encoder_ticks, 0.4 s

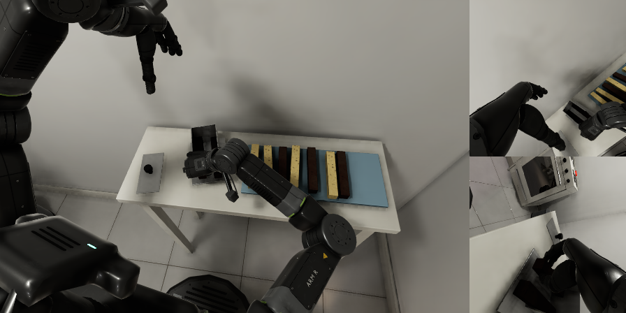R joints 76 27 -63 105 84 -65 -56, 476 39 45, 46 23 -86, -44 90 0, 20, tips 15 30 124, 24 65 125, 6 65 124, -10 42 56, -22 42 51. L joints 144 12 -78 65 92 -107 54, 474 36 441, 0 0 -100, -100 0 0, 96, tips 15 12 123, 21 -106 124, 4 -106 125, -13 -107 122, -28 -104 102. Torso joints 205. Base. Camera 115 -240 742, 52 22 -83, 28 -96 -8
2915,2356,1334,3248,3001,1313,1411,20,15,30,124,24,65,125,6,65,124,-10,42,56,-22,42,51,3684,2186,1161,2783,3098,836,2659,96,15,12,123,21,-106,124,4,-106,125,-13,-107,122,-28,-104,102,205,0,0,2048

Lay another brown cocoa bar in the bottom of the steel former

2895,2354,1325,3236,2990,1328,1389,7,16,33,123,23,64,125,6,63,124,-10,43,56,-22,42,50,3684,2186,1161,2783,3098,836,2659,96,15,12,123,21,-106,124,4,-106,125,-13,-107,122,-28,-104,102,205,0,0,2048
